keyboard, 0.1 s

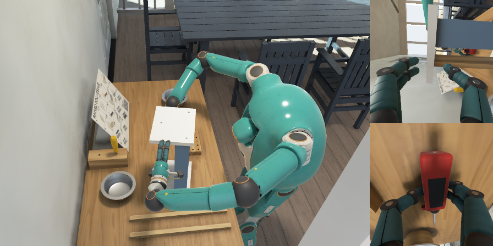R -58 1258 1278, -14 98 15, -99 -12 -10, 36, tips 0 -21 142, 12 32 148, -12 32 148. L -43 915 824, 10 0 100, 0 100 0, 49, tips 0 33 145, 12 -33 147, -12 -32 147. Base. Camera 1283, 2 68 73, 100 -4 0

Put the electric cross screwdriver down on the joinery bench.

R> z3 thumb 0 -1 0 index 0 1 0 middle 0 1 0 L> x1
